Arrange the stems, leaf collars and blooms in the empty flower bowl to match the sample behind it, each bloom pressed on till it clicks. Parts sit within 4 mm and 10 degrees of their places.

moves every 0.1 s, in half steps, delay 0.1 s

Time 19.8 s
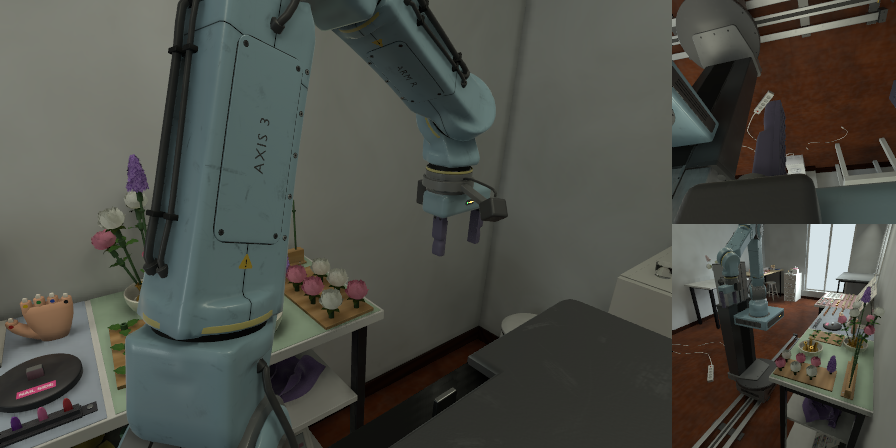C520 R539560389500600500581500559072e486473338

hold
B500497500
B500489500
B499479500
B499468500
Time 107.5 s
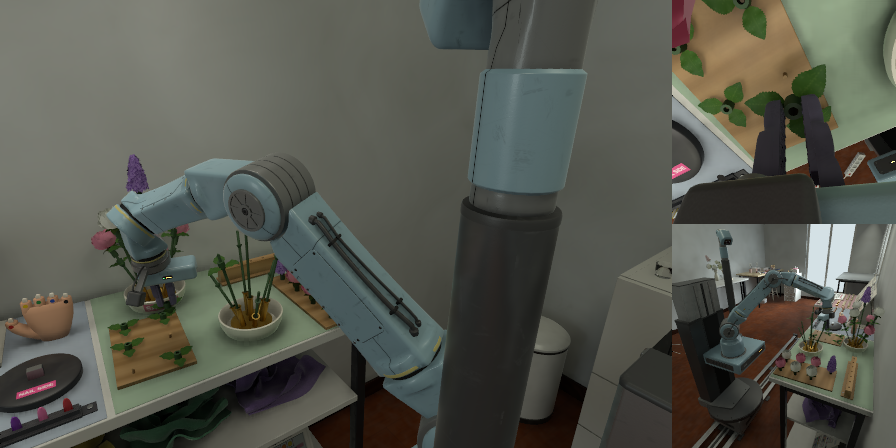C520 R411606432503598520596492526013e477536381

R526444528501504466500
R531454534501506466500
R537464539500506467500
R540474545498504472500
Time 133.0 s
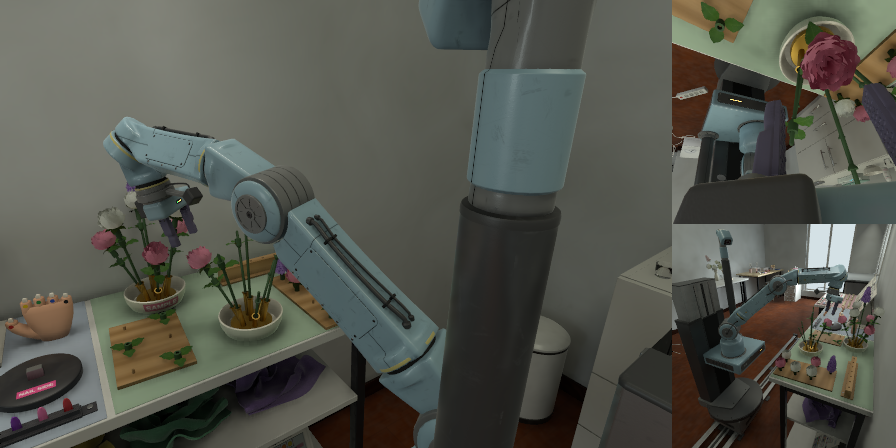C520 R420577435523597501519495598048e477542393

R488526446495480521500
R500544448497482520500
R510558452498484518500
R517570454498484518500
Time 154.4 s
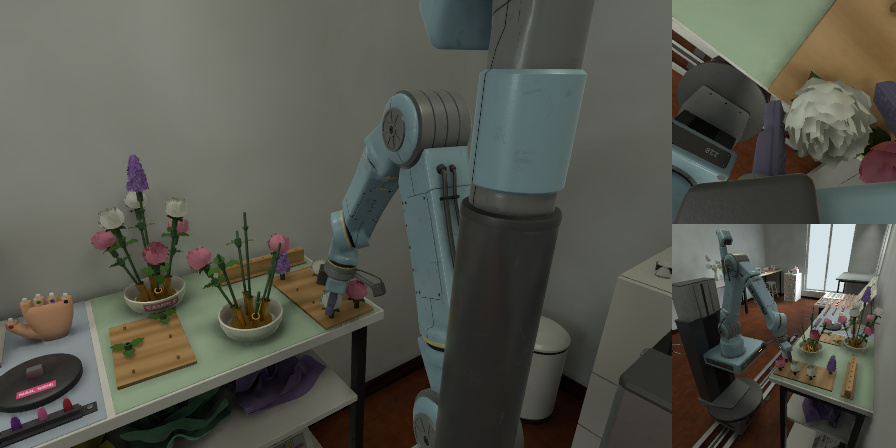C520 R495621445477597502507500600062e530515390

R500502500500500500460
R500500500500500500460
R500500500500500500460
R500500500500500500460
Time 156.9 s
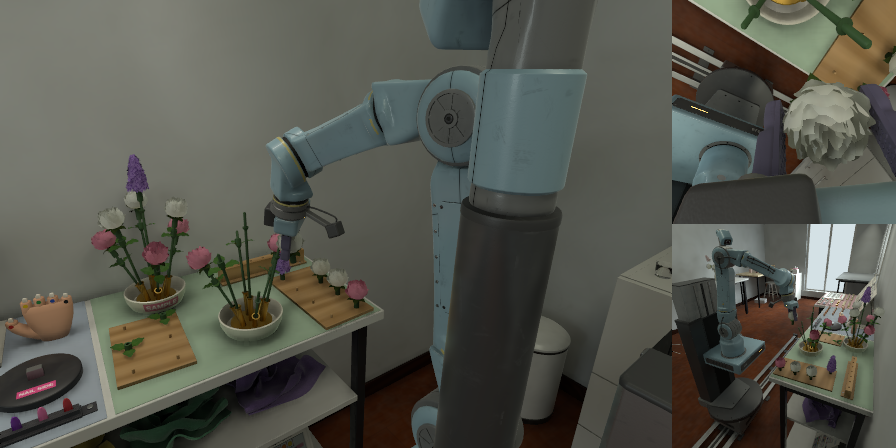C520 R475580427487597518518485597051e537508362

R412462476506504497500
R407468480504504499500
R407480489504504499500
R414492496503502497500
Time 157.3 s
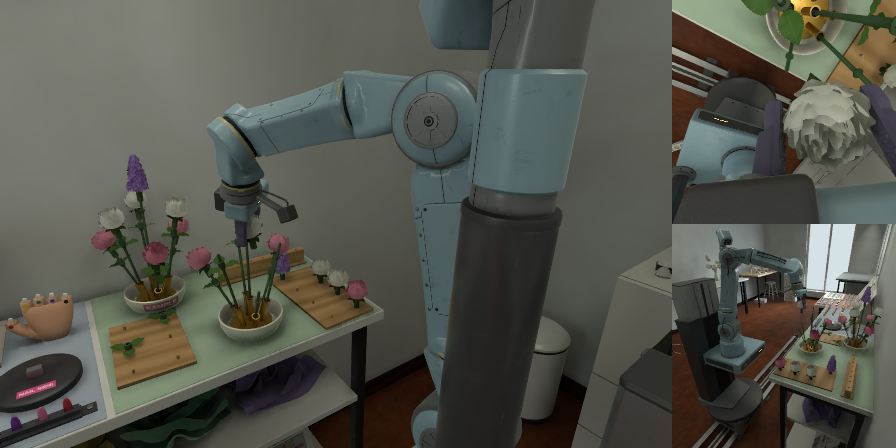C520 R454569421490597524522479595051e528509367

R429504503501502499500
R454514507
R481518506
R494518505
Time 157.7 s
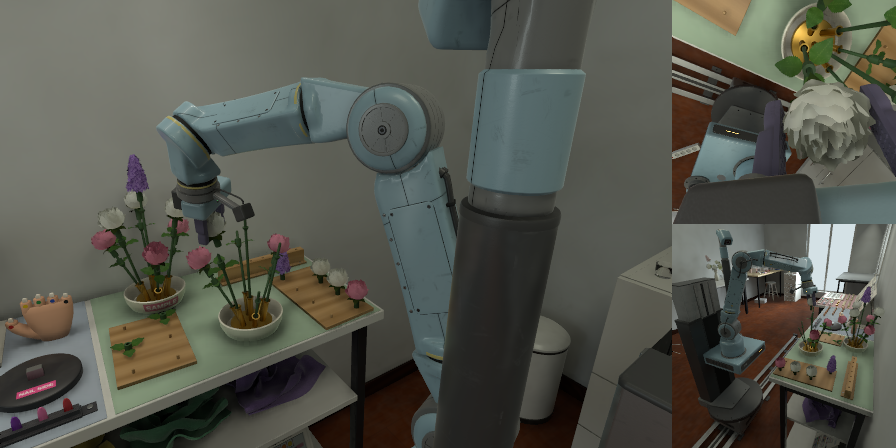C520 R439569421492596525523477595051e517513374

R501512504
hold
hold
hold
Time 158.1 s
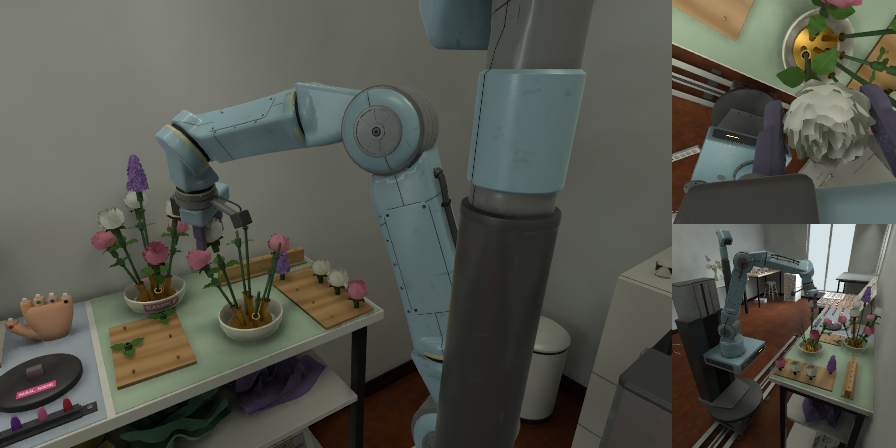C520 R439572421492596525523477595051e516513374

R500504500
R501506501
R501508501
R503510503
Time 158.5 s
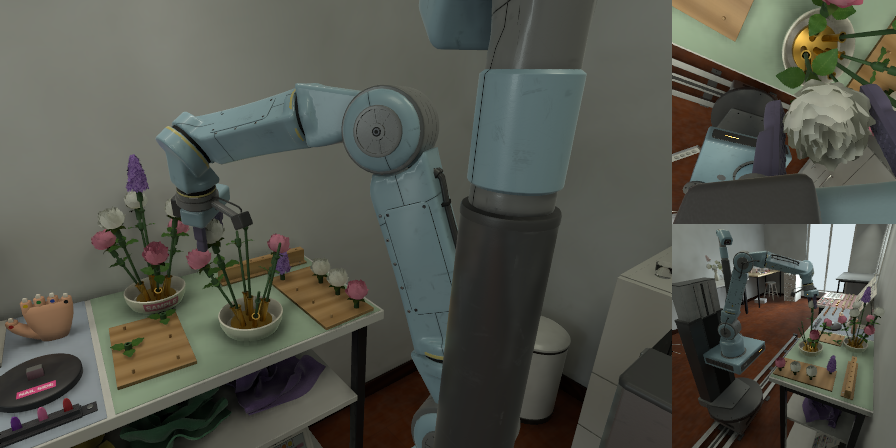C520 R439573422492596525523477595051e516513374

R503512503
R500512503
hold
R500502500
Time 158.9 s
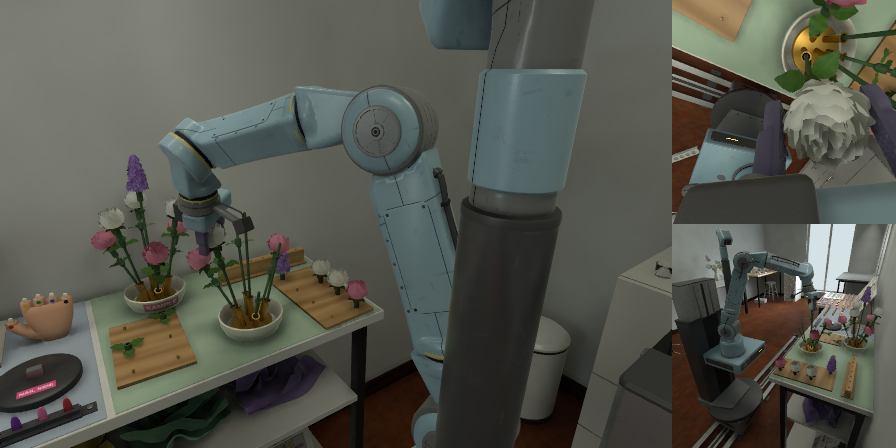C520 R439575422492596525523477595051e516513375

hold
hold
R503510503
R504520504
R501520504
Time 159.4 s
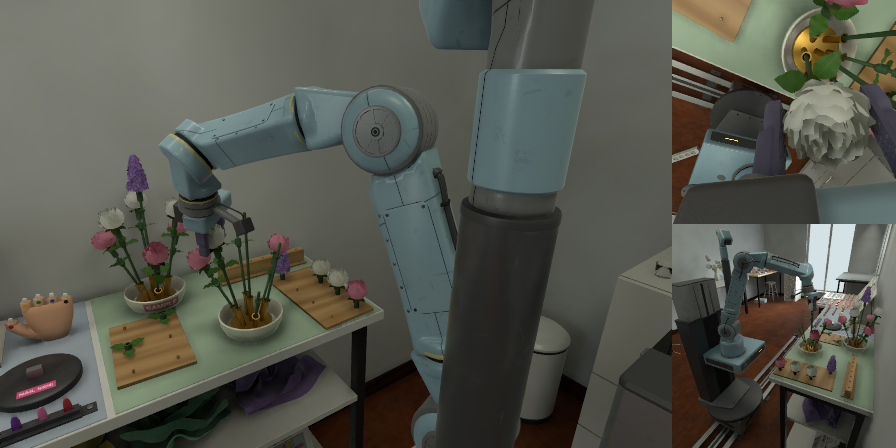C520 R439576422492596525523477595051e516513375

R503524506499500499500
R503524506
R503522506
R501512504
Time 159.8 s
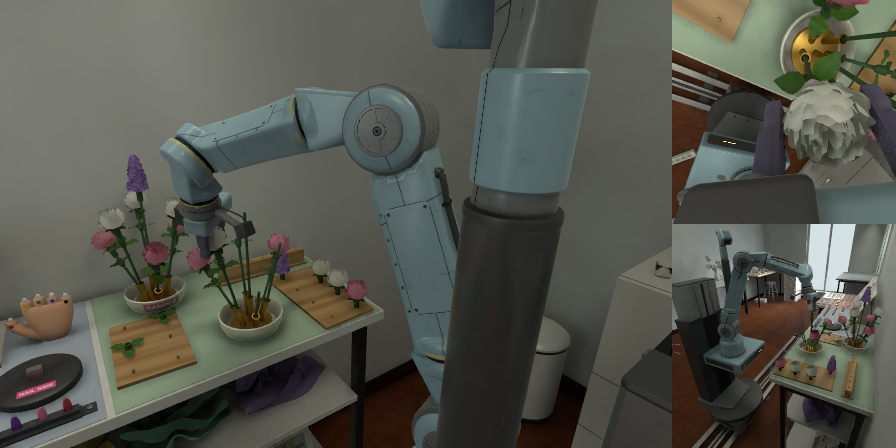C520 R439576422491596527523476594051e516513375

R500502503
R499494501
R499490499
hold
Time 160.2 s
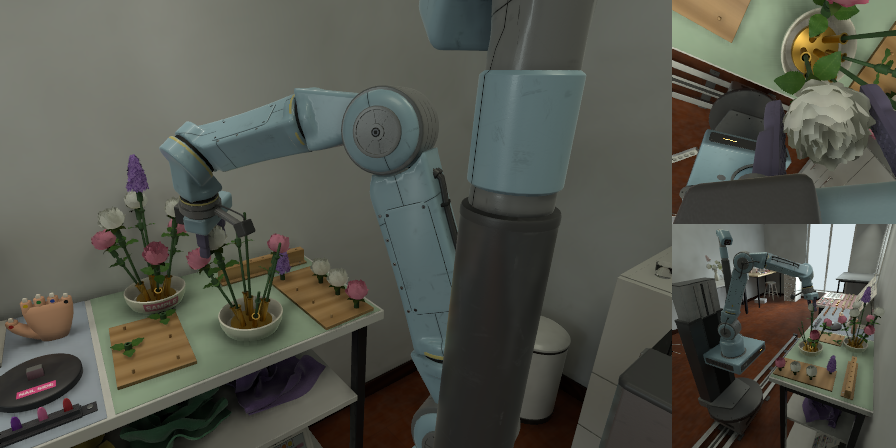C520 R439576422492596526523477595051e516513375

hold
hold
R501506501
R501510501
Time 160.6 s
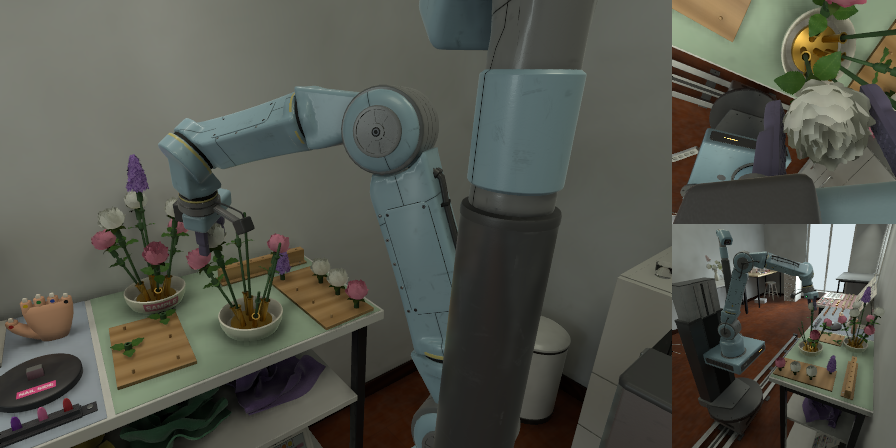C520 R439575422492596526523477595051e516513375

R500508503
R500504500500500500510
hold
hold
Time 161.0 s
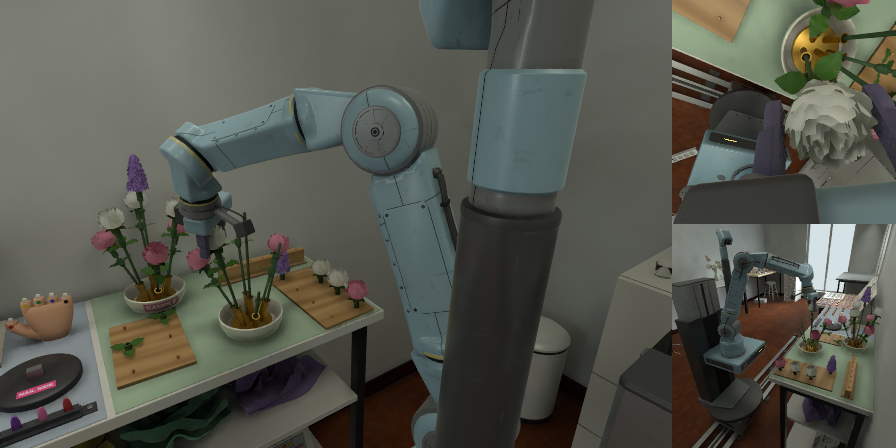C520 R439577422492596526523477595057e516513375

hold
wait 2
R500490494
R502476487
R506456483
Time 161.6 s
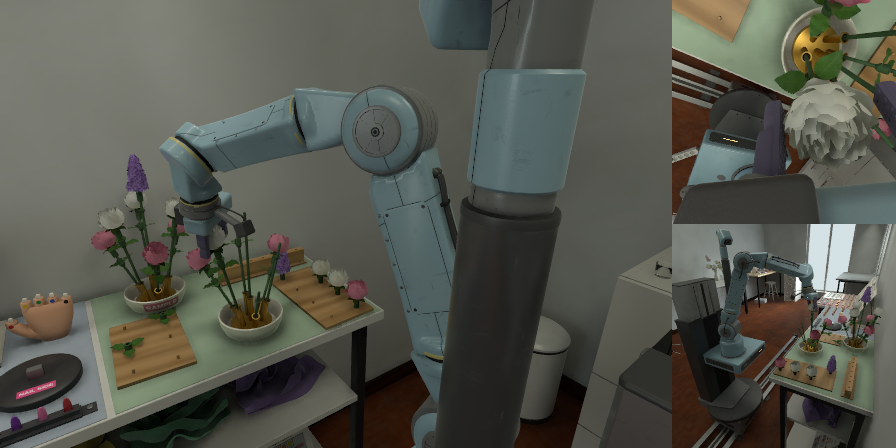C520 R439576422492596525523477595062e516513375

R509444483
R503448486497498500500
R490460490496494498467
R463480496492490497500
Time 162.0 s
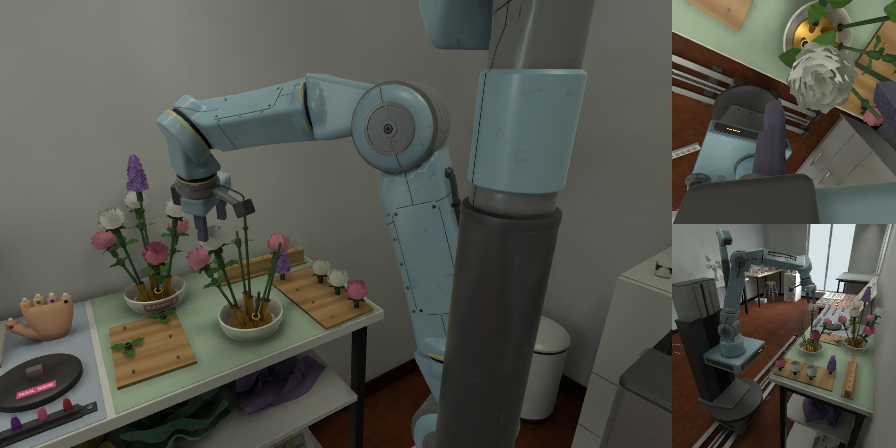C520 R441565418491596525522478595062e519512372

R438498498487486495500
R419528499487482495500
R414552499489482497500
R422570502490486498500
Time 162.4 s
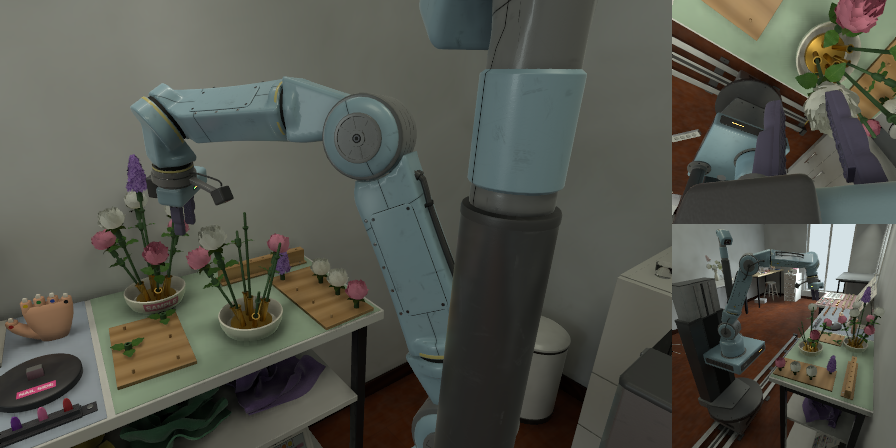C520 R429565417492598517512484598029e508517378

R429582503490488498500
R435592501492488500500
R441596501493490501500
R446596501493490501500
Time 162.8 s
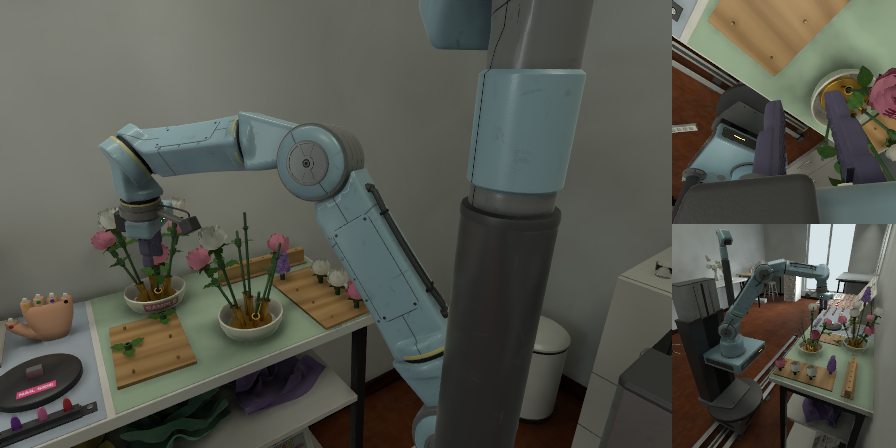C520 R413582418493599509502492600029e493526387

R452598501494490500500
R456602500494492500500
R460596499494492500500
R470582500494492500500
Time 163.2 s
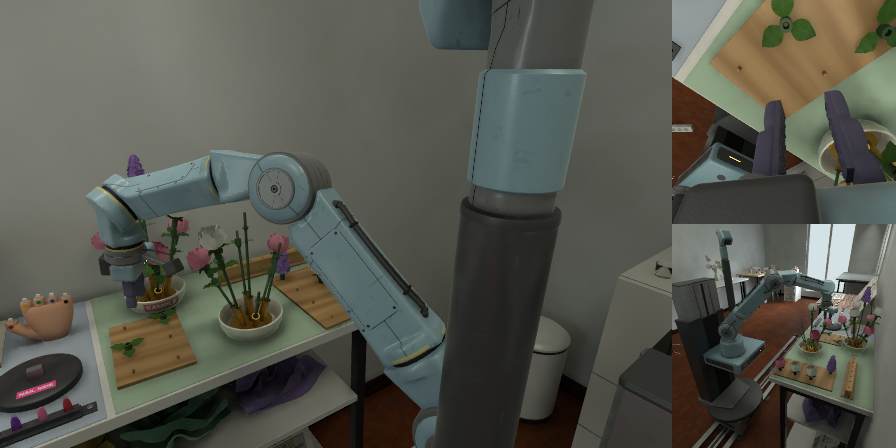C520 R402603418493600503495497600029e482537393

R477566499496494501500
R487546501
R494528500499500501500
R499514499
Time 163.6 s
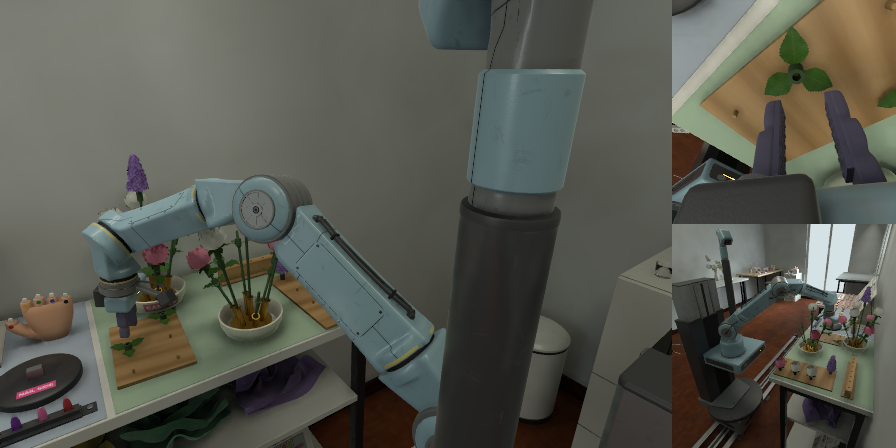C520 R397618418493600500490500600029e476545396

hold
hold
hold
hold
R496510501
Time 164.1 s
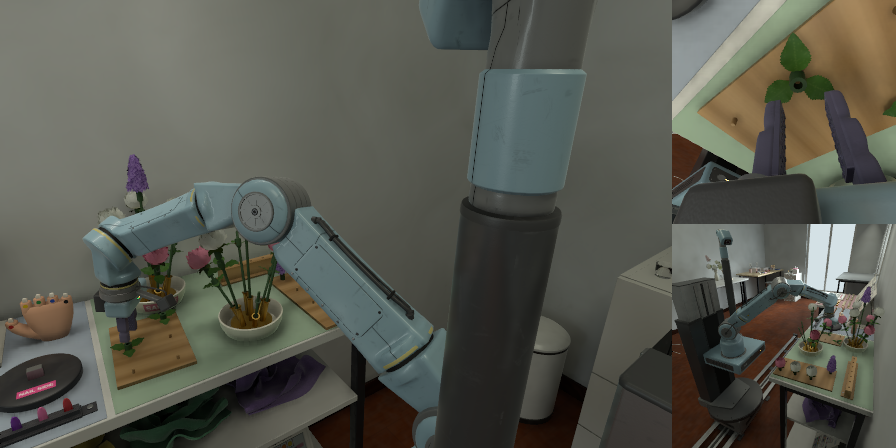C520 R396620418492600499490500600029e475546397

R494522503
R494526503
R496520504
R497514506
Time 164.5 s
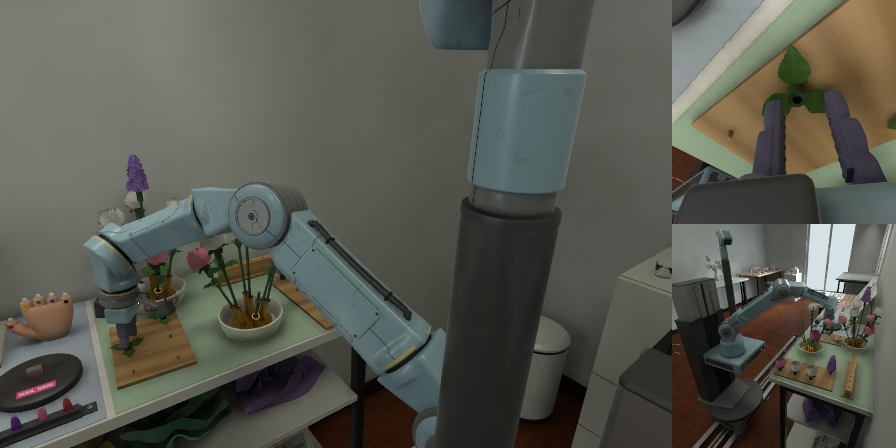C520 R395624418492600499490500600029e474548397

R498508504
R499506501
R499506501
hold
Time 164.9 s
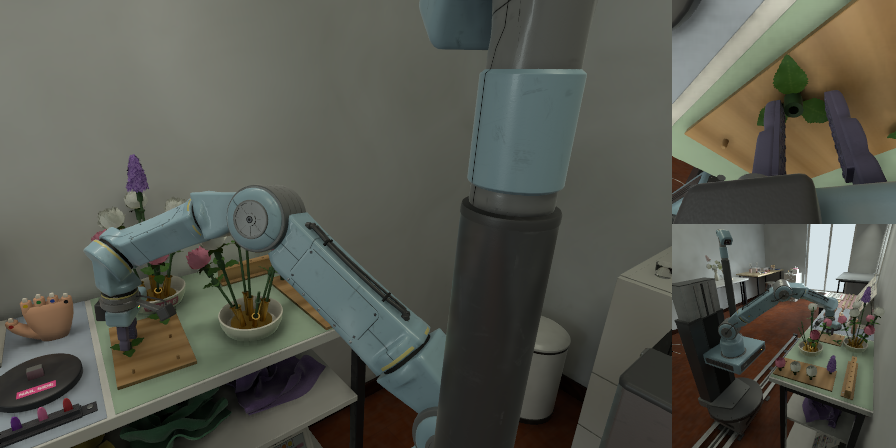C520 R395626419492600499490500600029e473550398

hold
R500500500500500500490
R500500500500500500490
R500502500500500500473
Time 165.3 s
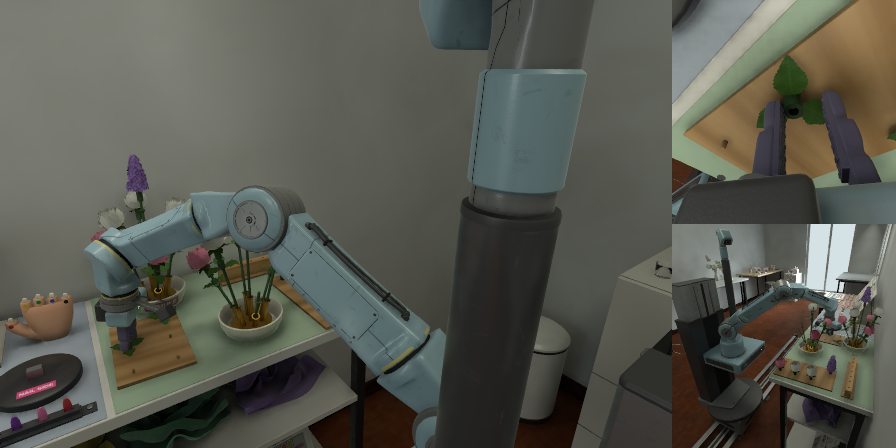C520 R395626419492600499490500600022e473550398

hold
hold
R500500500
hold
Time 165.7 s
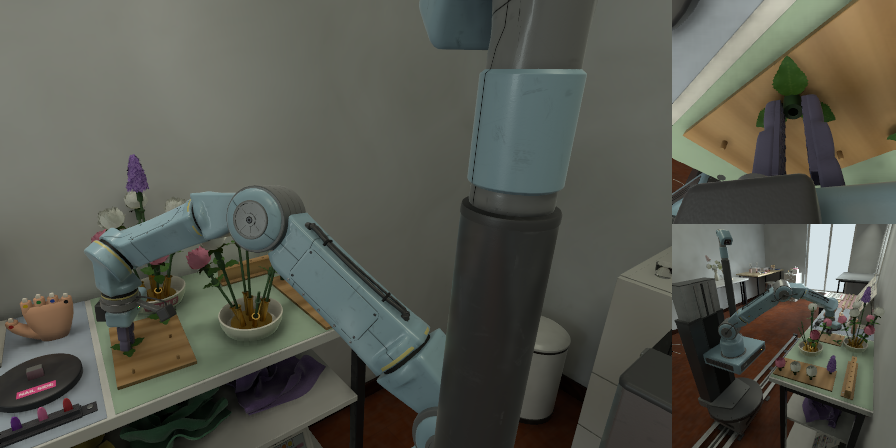C520 R395626419492600499490500600013e473550398

hold
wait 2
R500486500
R500468497
R499444487
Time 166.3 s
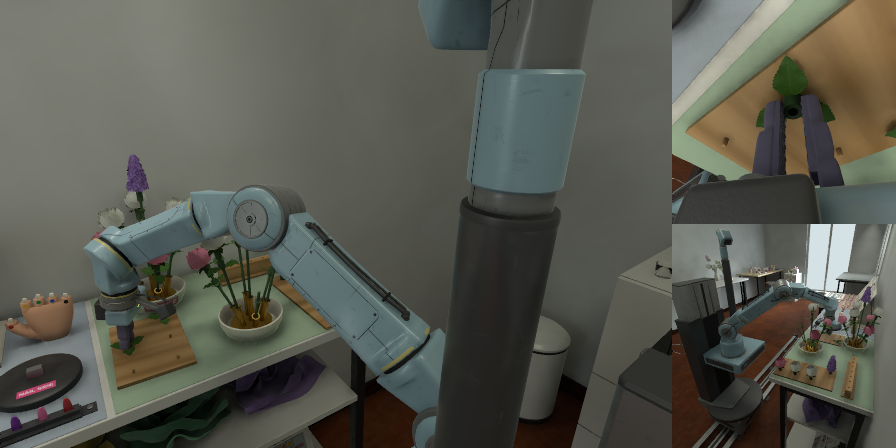C520 R395625419492600499490500600013e473549398

R499428473500502500500
R510420458500504500500
R520418448500508500500
R533414447500512503500
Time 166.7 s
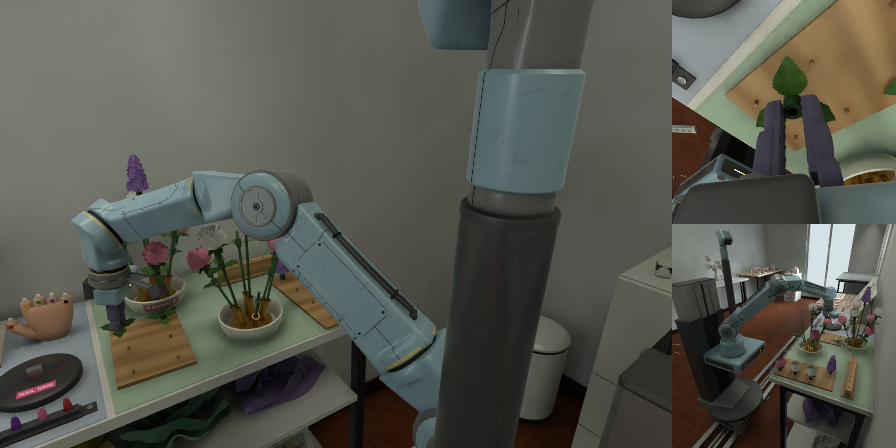C520 R396608412492600499493500600013e476543393

R540416452500514503500
R551418458500516503500
R556422466499518501500
R566422477498520504500
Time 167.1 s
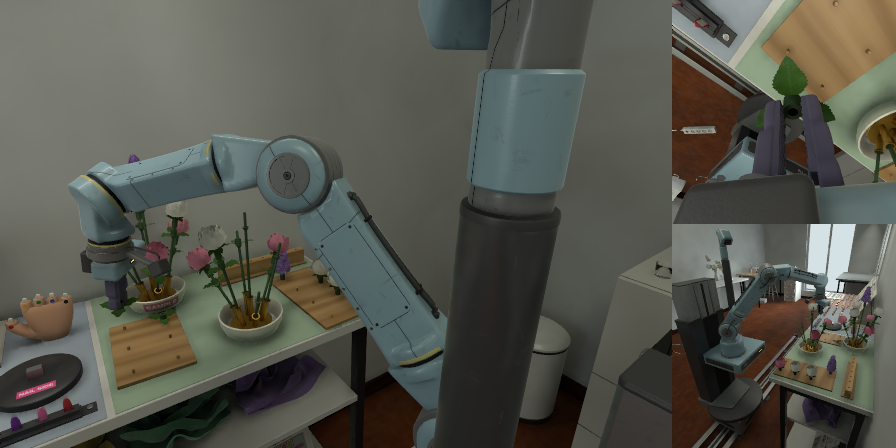C520 R406590402489599501504500600013e488529384

R571426482498522504500
R578428493498524504500
R579434503497526506500
R580442512497528506500
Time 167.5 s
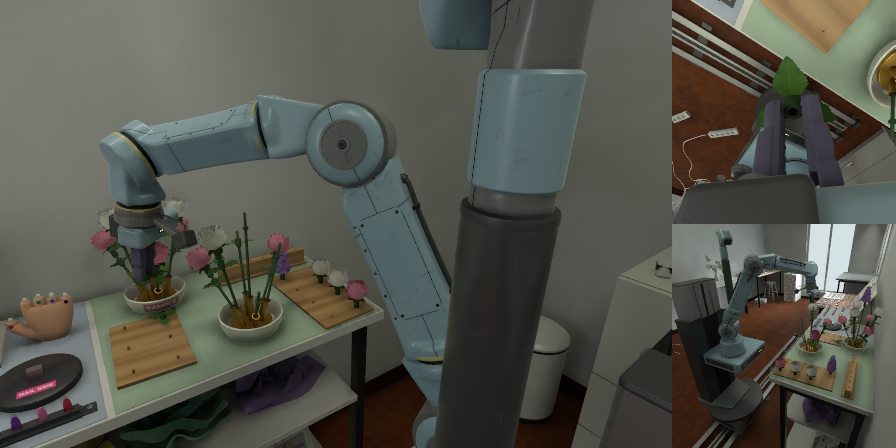C520 R422574399486599502521501598013e505517377

R583446521497528506500
R583454530497528506500
R584462539497530506500
R583472548497530506500
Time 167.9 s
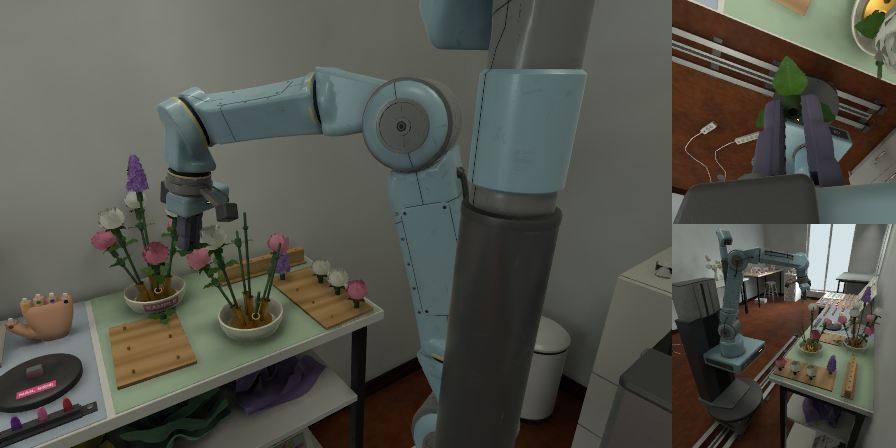C520 R440563404481598503542505591013e522511369

R582480555497530508500
R576492563497530508500
R573500569496530507500
R565510576496528507500
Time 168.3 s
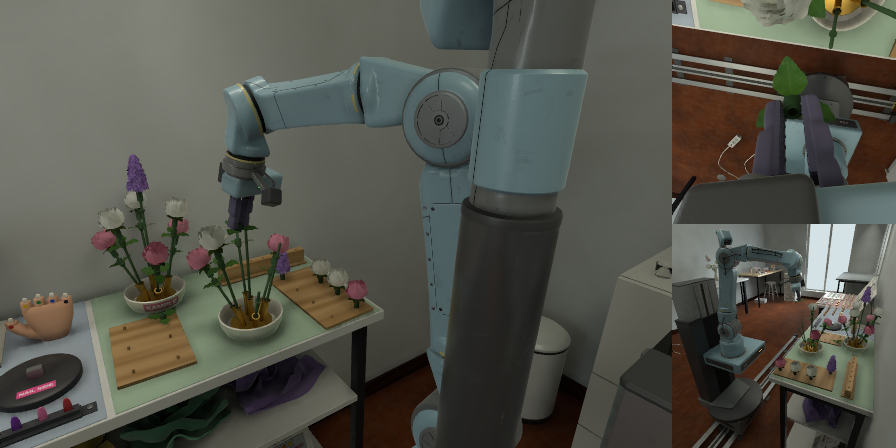C520 R457560417476597505561511578013e533508364

R560516578496528507500
R548526578496528507500
R540534578496526507500
R525534564496522507500
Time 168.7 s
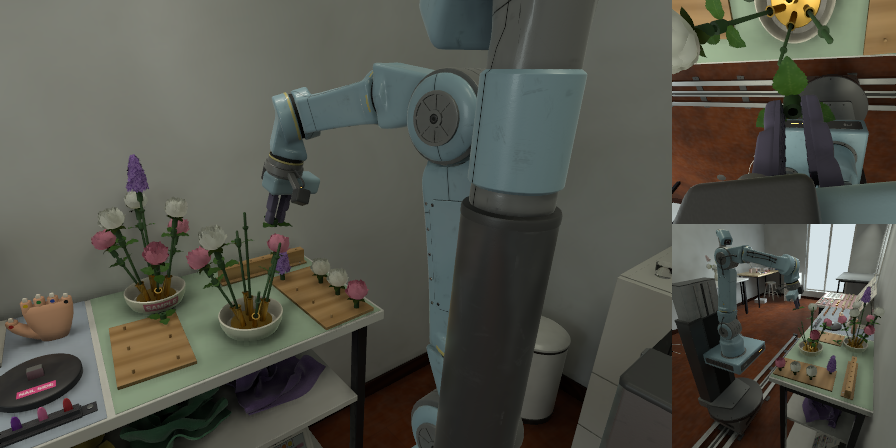C520 R470564434472596507576517563013e535508366

R510530546497516506500
R499524523499508501500
R494520508500504500500
R494512500
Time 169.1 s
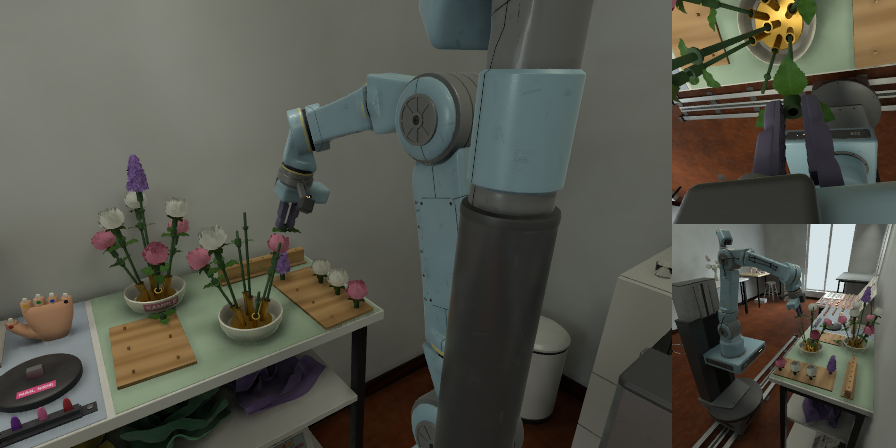C520 R471570443470595508581521555013e532509372

hold
R500500500
hold
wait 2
R497512500
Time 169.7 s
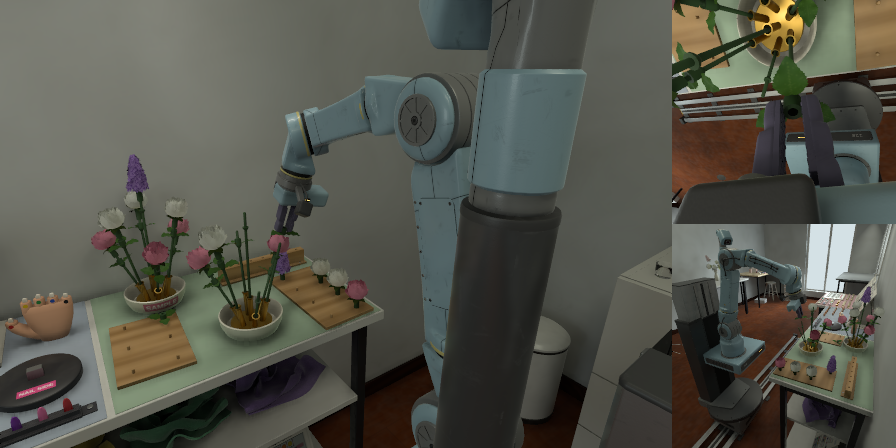C520 R471571443470595508581521555013e532509372

R494526500
R493526501
R494518500
R496512498
